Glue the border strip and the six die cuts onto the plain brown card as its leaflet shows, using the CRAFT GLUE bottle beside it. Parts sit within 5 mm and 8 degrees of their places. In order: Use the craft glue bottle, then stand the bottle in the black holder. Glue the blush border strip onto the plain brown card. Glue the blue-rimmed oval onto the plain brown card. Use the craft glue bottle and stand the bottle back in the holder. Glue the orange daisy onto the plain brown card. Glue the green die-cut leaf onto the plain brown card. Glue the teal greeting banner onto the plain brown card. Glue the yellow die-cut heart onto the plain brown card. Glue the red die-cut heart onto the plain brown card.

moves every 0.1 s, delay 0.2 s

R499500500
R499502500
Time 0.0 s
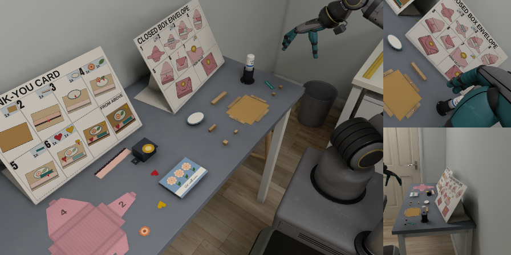C544 R588630469500600500414500550081t513490603i518589604m503590605e661611404

R499509501e500509500
R499519501e500518500
R499528501e500526500
R499532500e501529499
R499532500e501529499
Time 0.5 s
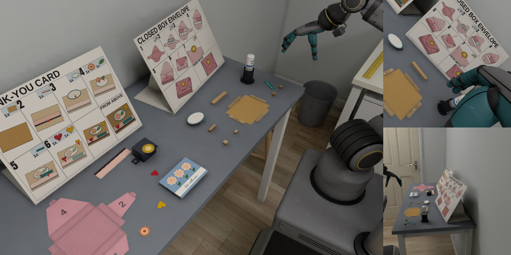C544 R588632469500600500414500550081t513490603i518589604m503590605e661613404

R499529500e500528500
R499524501e499527501
R499517501e498523502
hold
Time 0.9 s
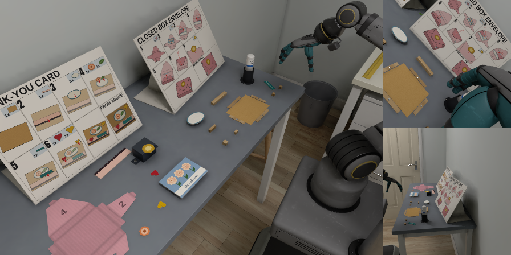C544 R588643469500600500414500550081t513490603i518589604m503590605e661623403

R499503500
hold
hold
B500497500
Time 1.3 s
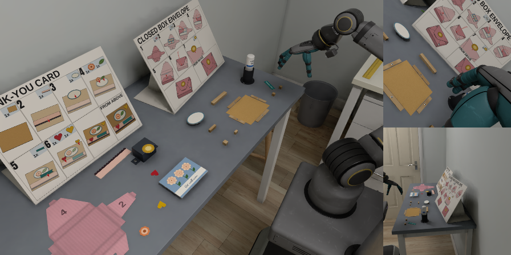C544 R588647469500600500414500550081t513490603i518589604m503590605e661629404

B500488500
B501475500
B502462500
B502451500
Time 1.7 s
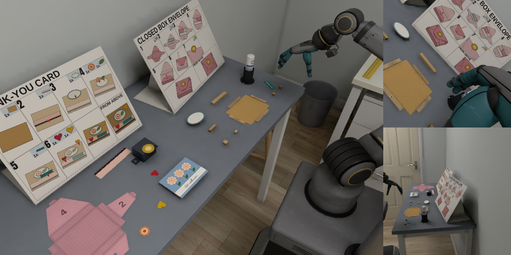C544 R589647470500600500414500550081t513490603i518589604m503590605e662629405

B502443500
B502438501
B502437501
B502440500
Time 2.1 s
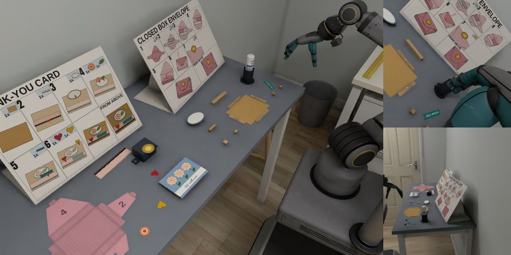C544 R598647488500600500414500550081t513490603i518589604m503590605e671629423

B502447500
B502456500
B501467500
B501481500
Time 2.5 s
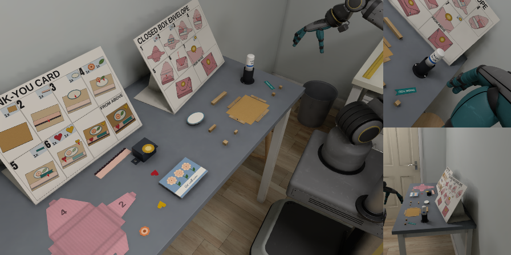C544 R610647510500600500414500550081t513490603i518589604m503590605e683629445

hold
hold
hold
hold
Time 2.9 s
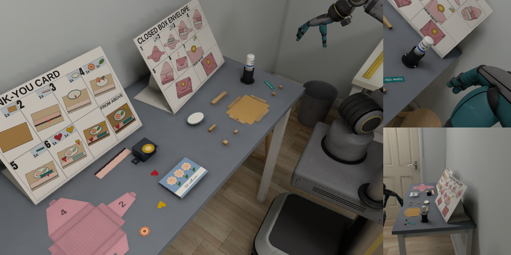C544 R615647518500600500413500550081t513490603i518589604m503590605e687629453

R490490501500509500500t500502501i500498501m500498500
R479478501500519500500t500507501i500493501m500492500
R466469502500531500500t500511501i500489501m500488500
R457468503500539500500t500513500i500488500m500488500e454448484
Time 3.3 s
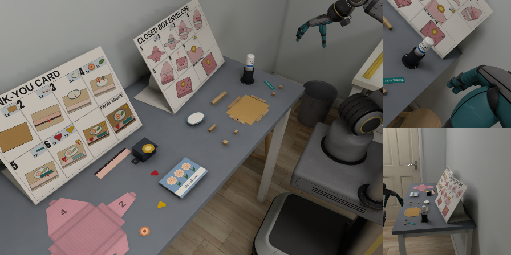C544 R614647518500600500415500552081t513490603i518589604m503589605e686628453

R451476504500544500500t500512500i500489500m500488500e443447482
R448487503501546500500i500495500m500493500e434452482
R448499503501548500500t500510500i500494500m500495500e426458483
R447508502501549501500t500503500i500499500m500498500
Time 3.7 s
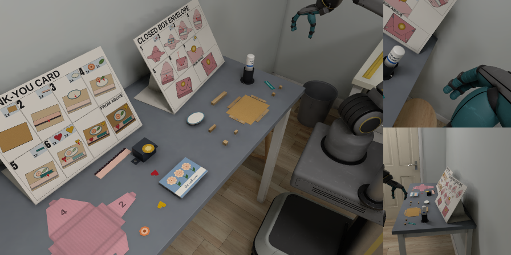C544 R601636518500600500442501582057t513504604i518574605m503575605e673612447

R446517503500550501500t500503500i500498500
R446526503501551500500t501515498i500491499m500494499
R447539503501550500500t499500500i500498500m500498500
R450549503501547500500t500497500m500499500
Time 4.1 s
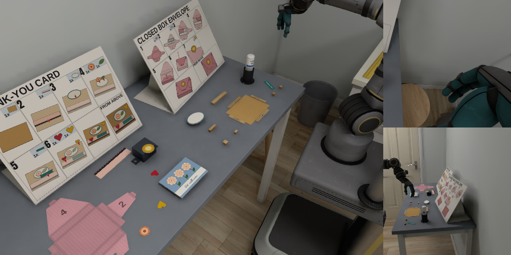C544 R584637519500600499495501600047t513511605i518570606m503570605e646599441

R459551503501538500500i500503500
R470545503501528500500
R483529502500516500500t500498500
R493514501500508500500t500499500
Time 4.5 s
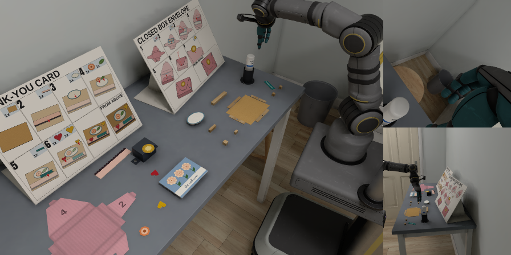C544 R567652519500600500548500588042t513513604i518568605m503568605e611602439

hold
hold
hold
hold
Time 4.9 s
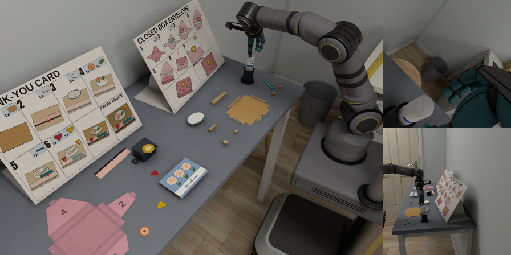C544 R563659519500600500561500579044t513511604i518568605m503568605e602606440

hold
hold
R500499501
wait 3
R497505507
R494511513
R494520513
R496526509
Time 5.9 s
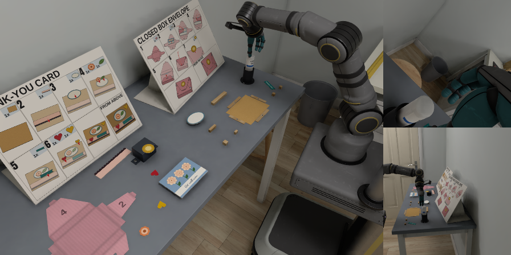C544 R562659520500600500561500579044t513511604i518568605m503568605e602606440

R499528504
R500525502
R500517500
R500508500
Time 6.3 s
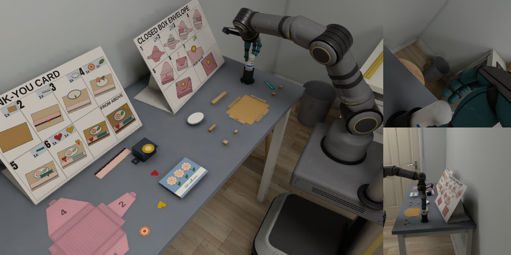C544 R561667523500600500561500579044t513511604i518568605m503568605e598609442

hold
Rt500503500i500497500m500497500
Rt500505500i500495500m500495500
Rt500505500i500495500m500495500
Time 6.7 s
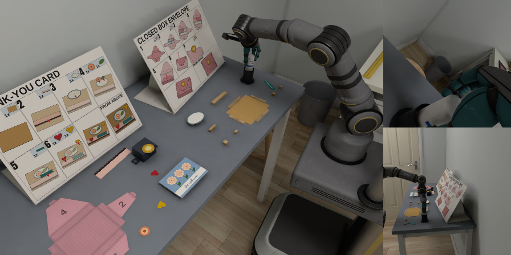C544 R561671523500600500561500579044t513511604i518568605m503568605e597610442

Rt500504500i500495500m500495500
Rt500504500i500495500m500495500
Rt500504500i500495500m500495500
Rt500504500i500495500m500495500
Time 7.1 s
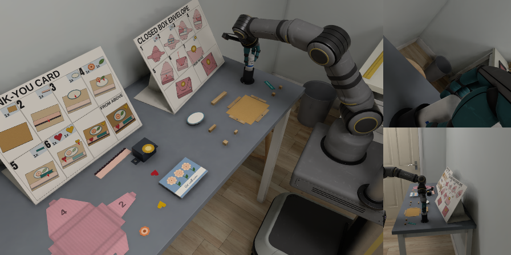C544 R561671523500600500561500580034t513516604i518562605m504562605e597610442

Rt500504500i500495500m500495500
Rt500499500i500498500m499500500
Rt500504499m500499499
Rt500508498i500497499
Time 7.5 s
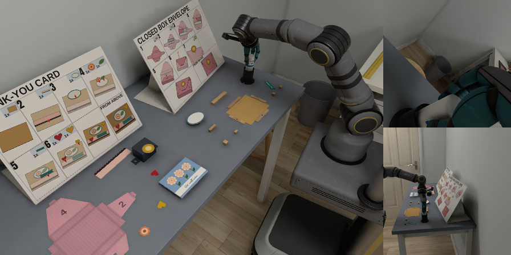C544 R561671523500600500561500580026t513519605i518557605m503557606e597610442

Rt500507498i500498499
Rt500505499i500497499m500498499
Rm500497500
hold
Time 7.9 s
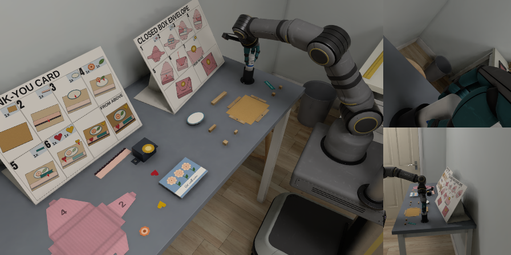C544 R561671523500600500561500580025t513520604i518557605m503558605e597610442

hold
R500487501
R500472500
R501452498
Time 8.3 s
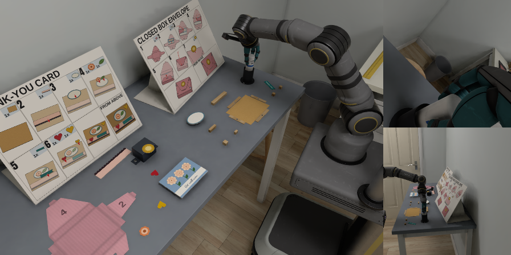C544 R561671523500600500561500580025t513520604i518557605m503557606e597610442

R502444492
R505460472
R509487450500500500500t501506499i500496499
R511512433t501507499
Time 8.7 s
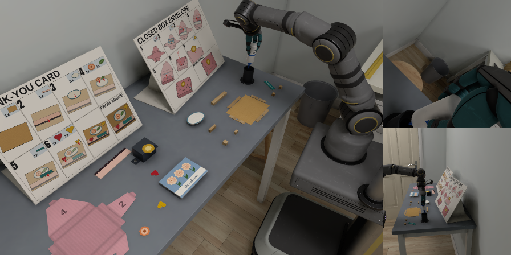C544 R561656521500600500561500580025t513520604i518557605m503557606e600608441

R513524428
R513531430m500497498
R512532434
R510529445
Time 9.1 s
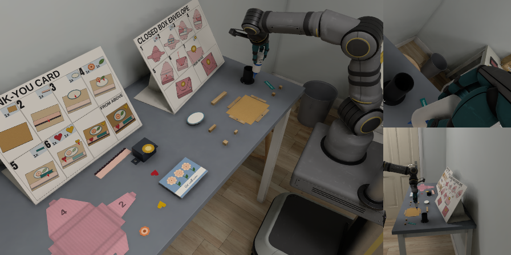C544 R565659500499600501561500580024t513520604i518557605m503557606e614600435

R507524458
R505515475
R502508488
hold
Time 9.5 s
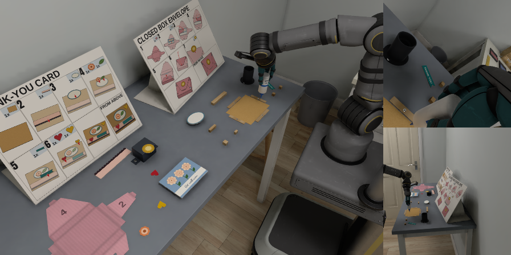C544 R569668483500600501561500580024t513520604i518557605m503557605e626598436

hold
hold
hold
R499505501
R499509501
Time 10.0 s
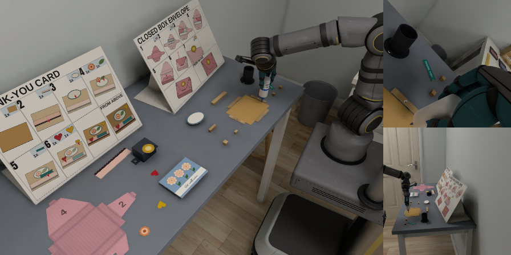C544 R569669481500600500561500580024t513520604i518557605m503557605e626598436

R499511500
R499508499
R496505495
R492502490
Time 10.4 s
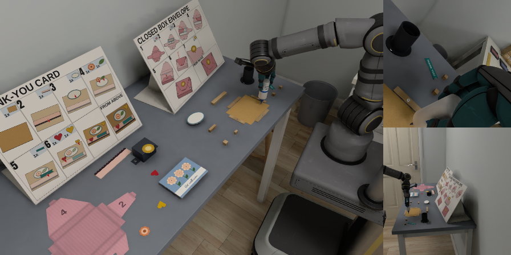C544 R569672481500600500561500579024t513520604i518557605m503557605e625598435

R488500486
R486500484
R485500483
R485500482
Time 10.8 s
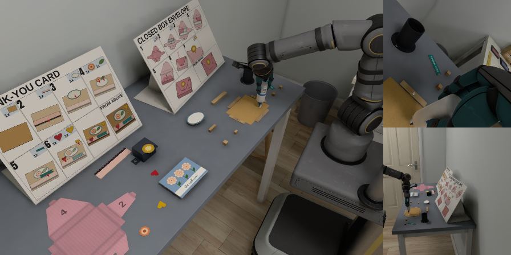C544 R566673477500600500561500580024t513520604i518557605m503557605e623598434

R485500482
R485499482
R485499483
R485499482
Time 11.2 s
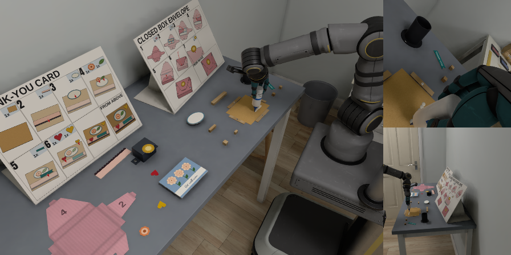C544 R561673471500600500561500580024t513520604i518557605m503557605e620599432

R486500483
R487499485
R489495495
R492491506
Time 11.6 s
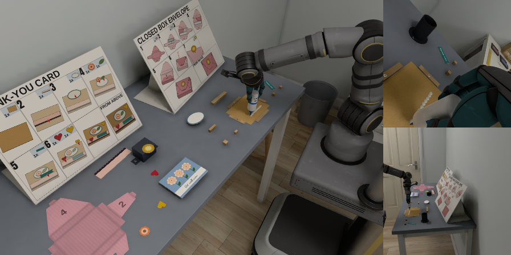C544 R556673464500600500561500579024t513520604i518557605m503557605e616600429

R491492522e489504497
R490495533e484506497
R489498534
R491499529
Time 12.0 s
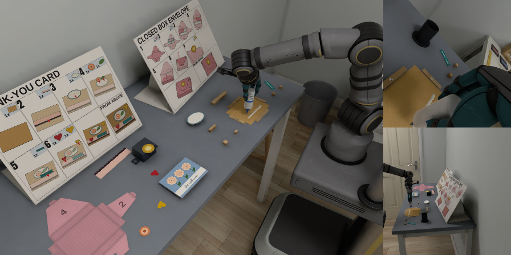C544 R553671467500600500561500579024t513520604i518557605m503557605e613601428

R494502518
R498505509
R500506503
R501506502
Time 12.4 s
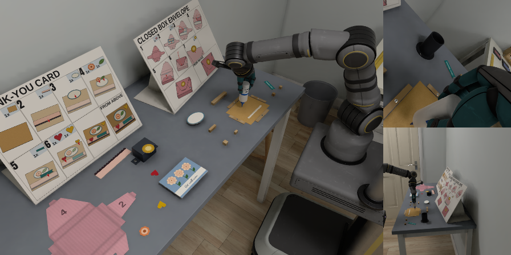C544 R550671475500600500561500579024t513520604i518557605m503557605e608603427

R504504506
R509502512
R513500516
R514499517
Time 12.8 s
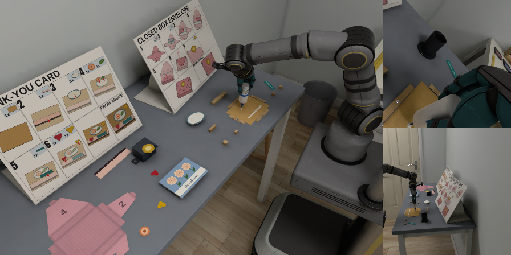C544 R551673477500600500561500580024t513520604i518557605m503557605e607603427

R509494512
R505489507
R502489503
hold
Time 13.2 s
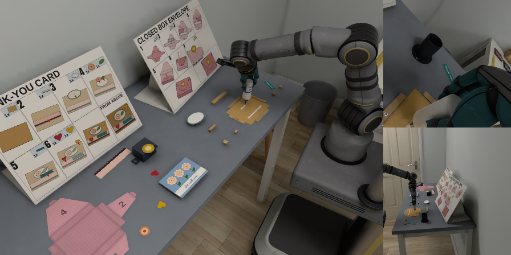C544 R554672481500600500561500580024t513520604i518557605m503557605e609602429

hold
hold
hold
R501489506
R502478514
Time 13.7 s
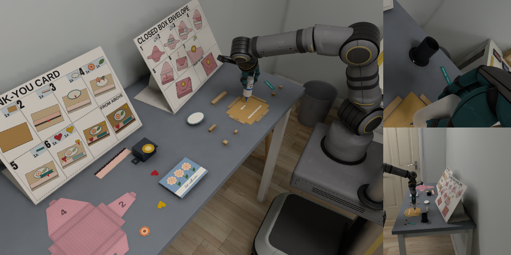C544 R555670482500600500561500580024t513520604i518557605m503557605e610602429

R505467529
R507462543t500507499i499496499m501498500
R510463556
R511469565
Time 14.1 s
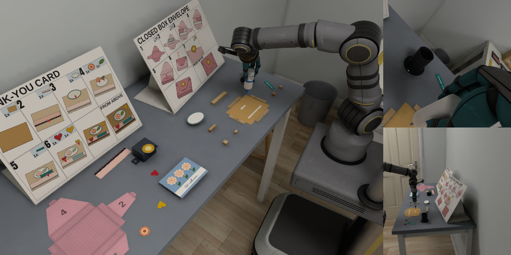C544 R555662487500600500561500580024t513520604i518557605m503557605e611602431

R512481569
R512492568
R511503557
R508509543
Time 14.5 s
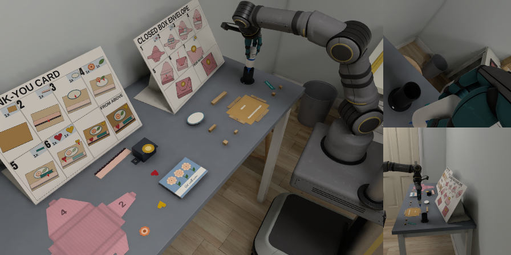C544 R558653509500600500561500579024t513520604i518557605m504557605e606604435

R505509526
hold
hold
Rt500506499
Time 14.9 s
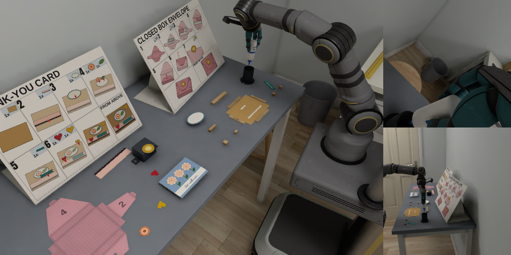C544 R560655522500600500561500579024t513520604i518557605m504557605e600608442

Rt500505499i500497499
hold
R501506500i500497500
R501516500t500505499
R502527500
